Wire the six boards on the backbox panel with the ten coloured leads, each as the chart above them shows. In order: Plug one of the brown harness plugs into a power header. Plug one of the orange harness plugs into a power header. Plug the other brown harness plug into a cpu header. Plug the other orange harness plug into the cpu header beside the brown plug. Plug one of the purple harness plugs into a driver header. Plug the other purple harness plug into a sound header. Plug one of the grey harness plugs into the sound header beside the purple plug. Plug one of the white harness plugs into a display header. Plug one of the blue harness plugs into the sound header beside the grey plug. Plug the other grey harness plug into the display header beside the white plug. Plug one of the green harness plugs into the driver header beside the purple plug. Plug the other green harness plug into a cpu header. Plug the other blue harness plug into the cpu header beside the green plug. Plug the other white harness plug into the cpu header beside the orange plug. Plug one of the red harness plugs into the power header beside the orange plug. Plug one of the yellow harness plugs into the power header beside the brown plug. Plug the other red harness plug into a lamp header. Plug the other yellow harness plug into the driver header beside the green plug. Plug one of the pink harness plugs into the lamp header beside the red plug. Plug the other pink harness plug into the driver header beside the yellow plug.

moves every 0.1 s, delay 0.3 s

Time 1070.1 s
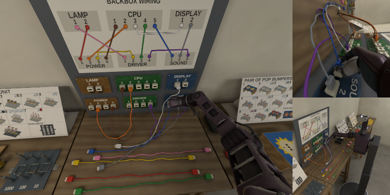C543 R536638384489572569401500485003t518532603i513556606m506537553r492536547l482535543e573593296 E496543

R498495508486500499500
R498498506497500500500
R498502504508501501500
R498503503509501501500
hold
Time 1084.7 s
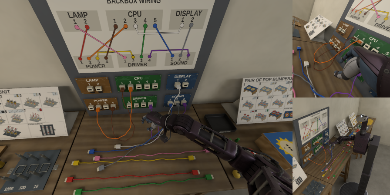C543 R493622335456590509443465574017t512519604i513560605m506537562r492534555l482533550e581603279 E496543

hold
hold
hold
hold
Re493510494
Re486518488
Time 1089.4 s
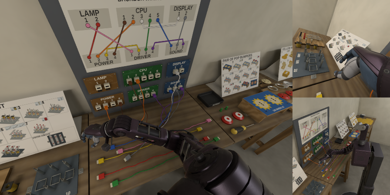C543 R434621313457588481414466537017t512519604i513560605m506537562r492534555l482533550e536614307 E462543

R507502500498502500500
R516506501495504500500
R528510503491507501500
R538514505488509501500
R545517505485511501500
R547518505485512501500
R546518505485511500500
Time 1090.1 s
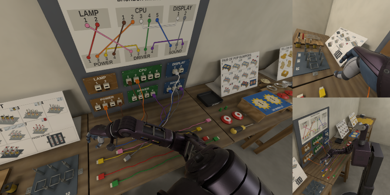C543 R443624314455586476417470547017t512519604i513560605m506537562r492534555l482533550e548614303 E462543

R545519505485511500500
R543522506485511501500
R539526506486510501500
R531532506489509500500
R522537506491507500500
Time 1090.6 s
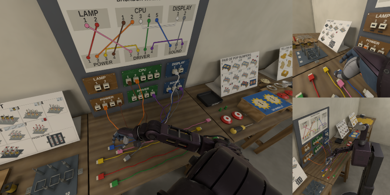C543 R468634317447576463430485570017t512519604i513560605m506537562r492534555l482533550e573604294 E462543

R513532504494505500500
R508522503496503499500
R503511501
hold
R499500499
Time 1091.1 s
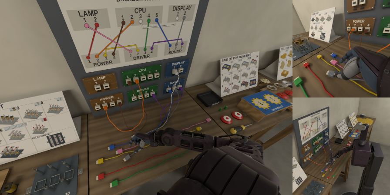C543 R481650320440568458440497580017t512519604i513560605m506537562r492534555l482533550e578599294 E462543

hold
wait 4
R498500499
hold
hold
hold
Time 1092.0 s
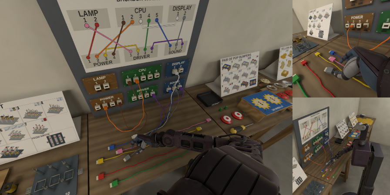C543 R482652320441569457440498580017t512519604i513560605m506537562r492534555l482533550e578599294 E462543

R494503496501501500500
R489506492502501500500
R484510488502500500500
R483512487503500499500
R487514490
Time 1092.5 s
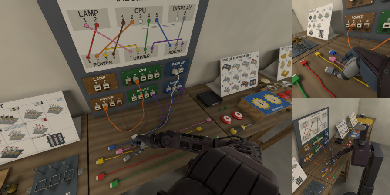C543 R479653318441569459441497581017t512519604i513560605m506537562r492534555l482533550e576603291 E462543

R493515495
R497512498
R499509499
hold
hold
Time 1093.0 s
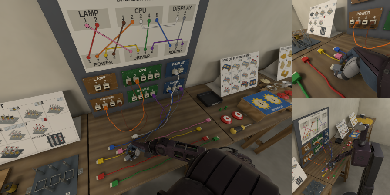C543 R474660315441570460441496580017t512519604i513560605m506537562r492534555l482533550e571610287 E462543

hold
R499501500t499504500i500495500
hold
Rt499504500i500495500
Rt499504500i500495500
Rt499504500i501495500
